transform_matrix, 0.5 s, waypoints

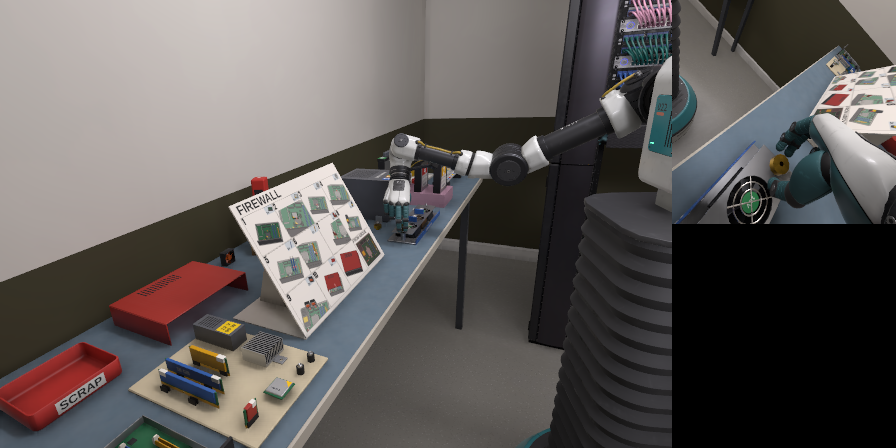R 572 -284 54, 0 0 -100, 8 100 0, 35, tips 15 22 124, 24 72 125, 7 72 125, -10 40 64, -21 39 58. Base. Camera 563 857 479, 18 -92 -34, -98 -16 -6
matrix: -0.997 0.084 0.002 0.572 0.084 0.997 0.002 -0.284 -0.002 0.002 -1.000 0.054; gripper: 0.035; thumb: 0.015 0.022 0.124; index: 0.024 0.072 0.125; middle: 0.007 0.072 0.125; ring: -0.010 0.040 0.064; little: -0.021 0.039 0.058
base: 0.000 0.000 0.000

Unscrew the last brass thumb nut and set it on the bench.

matrix: -0.709 0.705 -0.002 0.571 0.705 0.709 0.001 -0.284 0.002 -0.001 -1.000 0.054; gripper: 0.034; index: 0.024 0.071 0.125; middle: 0.007 0.072 0.126; ring: -0.010 0.040 0.065; little: -0.021 0.039 0.060
